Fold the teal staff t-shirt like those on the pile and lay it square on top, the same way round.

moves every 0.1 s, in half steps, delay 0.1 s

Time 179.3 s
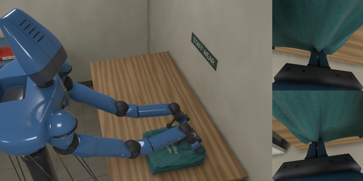C538 R586826524546588512475500597008e486775483 L575826568546588512474500597008e468772558

R476464493502500490500 L476464493502500490500
R474464493502500490500 L476464493502500490500
R472464493502500490500 L474464493502500490500
R470462491502500490500 L470462493504500490500
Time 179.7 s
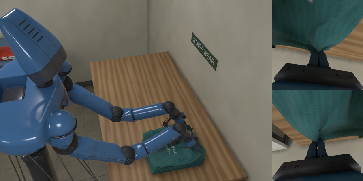C538 R581818522552584514475500597008e479783480 L570819567552584513474500597008e460782557

R470462491500500490500 L468462492504500490500
R470464491500502490500 L470464493502500490500
R468466490502502490500 L470464493502500490500
R470468493502500492500 L472466493502500492500
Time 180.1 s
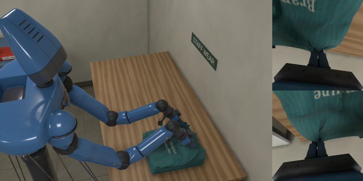C538 R575810521559579515475500597008e473790478 L563811565558580515475500597008e453789556

R482480495 L482480495502500496500
R496492498500500498500
R502500500
hold
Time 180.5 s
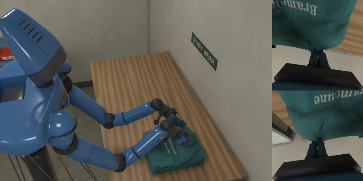C538 R570805520562577516475500597008e469793477 L559806564562577516475500597008e450792555

hold
hold
L496498500
R498498498
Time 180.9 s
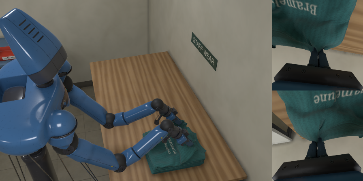C538 R571806520562577516475500597008e469793477 L559806564561577516475500597008e450792555

hold
hold
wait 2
R502504500500500502500 L504500500
R508510502498498504500 L508504502500500502500
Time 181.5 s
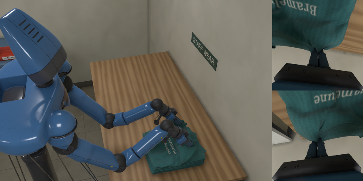C538 R571805520562577516475500597008e469793477 L559806564561577516475500597008e449792555

R516514503498498504500 L516512505500500504500
R522518503498500506500 L522518507498500506500
R524522505498502508500 L524522507498500506500
R526524505498500508500 L524524507498500508500
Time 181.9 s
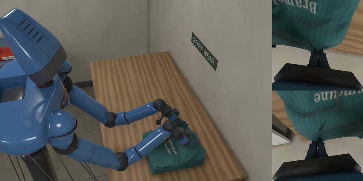C538 R574809520559579515474500597008e472791478 L562809565559579516475500597008e453790556

R524526505498500508500 L524524507498500508500
R524524505498500508500 L524524505498500508500
R524524505498500508500 L524526505498500508500
R524526505498500508500 L522524505500500508500
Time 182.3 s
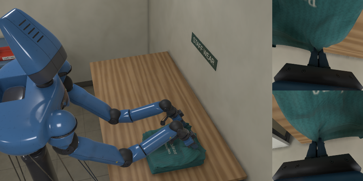C538 R580815522553584514475500597008e480783480 L569815566554583514474500597008e460782557

R522526505498500508500 L522526507500500508500
R520526505498500508500 L522528507498500510500
R518526505498500508500 L518526505498500508500
R516524503498500508500 L516522505498500508500
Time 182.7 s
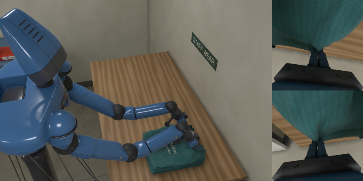C538 R585821523548587512475500597008e484778482 L573821567548587513474500597008e465776558

R512518503498500506500 L512518505
R508510502 L508510502500500504500
R504504500500500502500
hold
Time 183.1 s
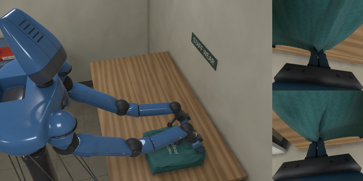C538 R588825524544589511475500597008e489770484 L576825568544589512474500597008e471767558

L500502500
hold
hold
hold
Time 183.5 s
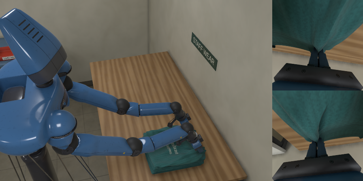C538 R588825524544589511475500597008e489769484 L576825568544589512474500597008e471767558

hold
hold
R502502500
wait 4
R500500500500500498540 L500500502498500500540
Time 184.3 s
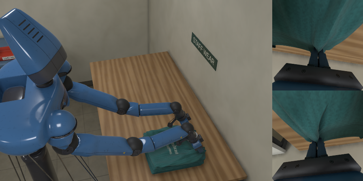C538 R588826524544589511475500597008e490769484 L576825568544589512474500597008e471767558

R500498500500500498540 L500500502498502500540
R502498498500500500540 L500500502500502500540
R502500498500500500540 L500500502500500500540
R500500496500500500529 L500500504500500500531
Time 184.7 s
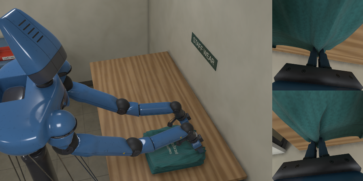C538 R588825523544589511475500597021e490769484 L576825568544589511475500597019e471767559

R500498494 L498498506
R500492494 L496492504
R498484494 L496484504
R494468494498500502500 L492468502500500502500
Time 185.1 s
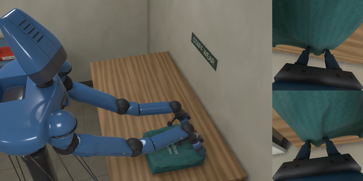C538 R588825522544589512475500597050e489770483 L576825569544589511475500597050e470768559

R488454493498500504500 L486454499500500504500
R478448493500500504500 L478448497498500504500
R471450489500500504500 L470448497498500504500
R467452488498500504500 L464452496500500504500
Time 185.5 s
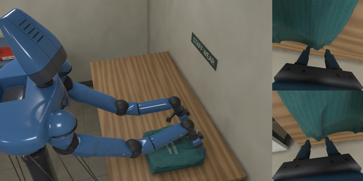C538 R585815521542590511475500597050e487774482 L572814569542590510475501597050e468772559

R461458488498500504500 L460458492500500504500
R458466490500500504500 L458468490500500504500
R456472490500500504500 L456472490500500504500
R453476488498500504500 L453474488500500504500
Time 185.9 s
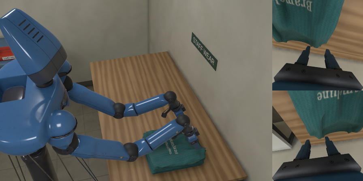C538 R577807518540591510475500597050e485778481 L564807568540591510475501597050e465776559

R451478488 L451478488500500504500
R451482488500500502500 L451482488
R452486490500500504500 L453486488498500502500
R462492492 L462492490
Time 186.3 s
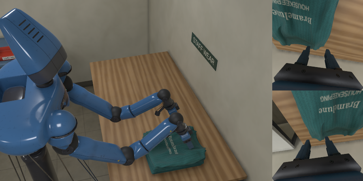C538 R567802516538592510475500597050e480784480 L554801565538592510475500597050e460783558

R474496495 L474496495500500502500
R486500497
L498500500
L500500500
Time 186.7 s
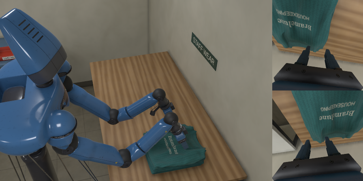C538 R560801514537592510475500597050e477787479 L547800564537592509475501597050e457786557

hold
R500498500
R500492500e502492500 L498492500e502492500
R500480500e500480500 L500482500e502480500
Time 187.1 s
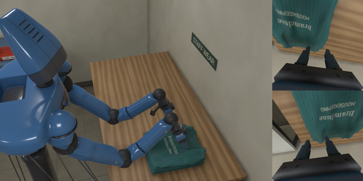C538 R560801514537593510475500597050e477787479 L548800564537593509475500597050e457786557

R500468498e500468500 L500470500e500468500
R498458498e500460500 L498458500e502460500
R498450500e502456502 L498448500e504454500
R498448500e504454502 L500448500e506454500
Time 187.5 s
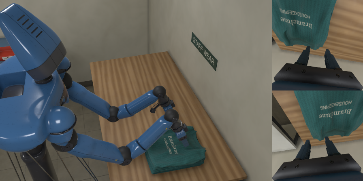C538 R561794514537593509475500597050e477780479 L548794564537593509475500597050e457779557

R500456500e502458502 L500456500e502456500
R500460500e500460500 L500460500e500458500
R500460500e500460500 L500460500e500458500
R500460500e500460500 L498460500e500458500
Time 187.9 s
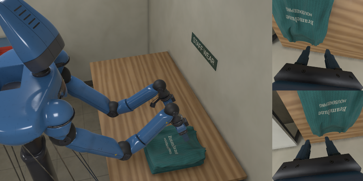C538 R560783514537593510475500597050e477771479 L548783564537593509475500597050e457770557

R500456500e500458500 L498456500e502458500
R498456500e500458500 L498456500e502458500
R498460500e500460500 L500458500e500458500
R500462500e500460500 L500460500e500458500
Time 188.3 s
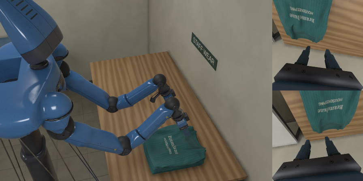C538 R560773514537593510475500597050e477759479 L547773564537593509475500597050e457758557

R500460500e500458500 L500460500e500458500
R500456500e500458500 L500458500e502458500
R498460500e500460500 L498460500e500460500
R498470500e496464498 L498470500e498462500
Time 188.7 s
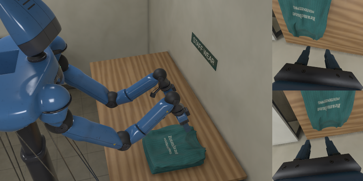C538 R561765514537593510475500597050e477752479 L548765564537593509475500597050e457751557

R500482500e496476498 L500482500e496474500
hold
hold
L500500500
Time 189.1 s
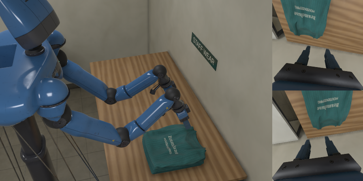C538 R560761514537593510475500597050e477747479 L547760564537593509475500597050e457746557

hold
hold
R486500497500500500540 L488500495500498500540
R474502493500500500540 L474502493502498500540
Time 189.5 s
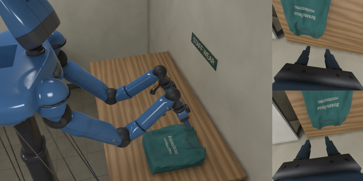C538 R561761514537593510475500597050e477747479 L548761564537593509475500597050e457746557

R461504486500500498540 L458506490502500498540
R449508482500500496536 L447508487500500498540
R439510479 L439510487500500498540
R435510479502500498500 L435510487502500498534
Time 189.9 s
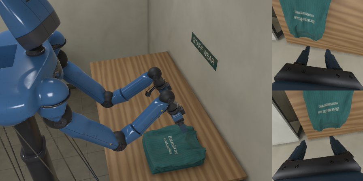C538 R553762512538592510475500597086e470753477 L539762562538592510474500597060e450752556

R435512479502500498500 L433512487502500498500
R437514479500500498500 L433512487500500496500
R437512479500500496500 L435512485
R435512477 L435512485500500498500
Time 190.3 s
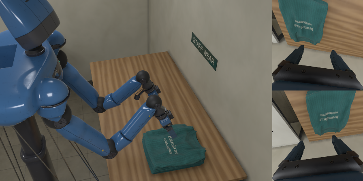C538 R538765507540591511475500597094e459761472 L524765559540591511475500597090e438761555

R435512477500500498500 L433512487
R437512477500500498500 L435512487502500498500
R441512479500500498500 L439512487502500498500
R447510481500500498500 L444510489500500498500
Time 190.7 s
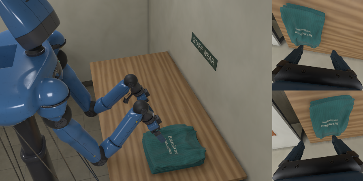C538 R524768502542590511474500597094e446768467 L510767556542590511475500597094e425767553

R459508486500500498500 L456508492500500498500
R472506491 L472506495
L488502497
R498500500
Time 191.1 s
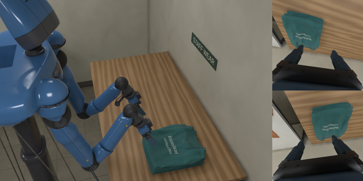C538 R514769499544589511475500597094e437771462 L500769554544589512475500597094e415770553

hold
hold
R500500500 L498500500
hold
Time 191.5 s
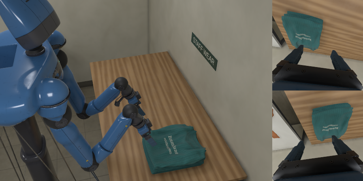C538 R514770499544589511475500597094e437771462 L500769554543589511475500597094e415770553

hold
hold
hold
hold
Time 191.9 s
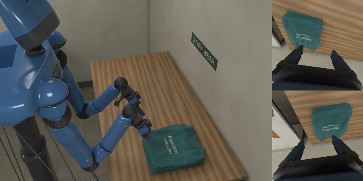C538 R514770499544589511474500597094e437771462 L499769554543589512475500597094e415770553

hold
hold
hold
hold
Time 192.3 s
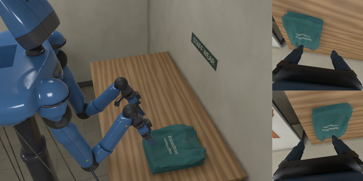C538 R514770499544589511474500597094e437771462 L499769554543589512475500597094e415770553

hold
hold
hold
hold
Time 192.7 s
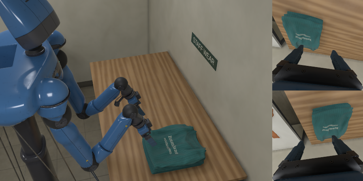C538 R514770499544589511474500597094e437771462 L499769554543589512475500597094e415770553

done
